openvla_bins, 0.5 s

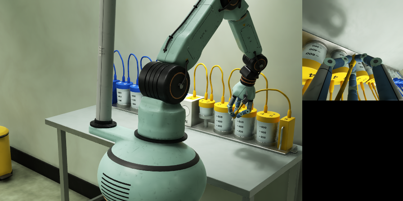R 356 56 1764, -18 84 51, -76 -45 47, 8, tips 0 -10 145, 12 7 145, -10 6 146. Base. Camera 676, 0 -96 -27

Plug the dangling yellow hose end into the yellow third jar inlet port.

175 96 103 110 169 96 77 128 128 128 128 128 128 128 128 128 128 128 128
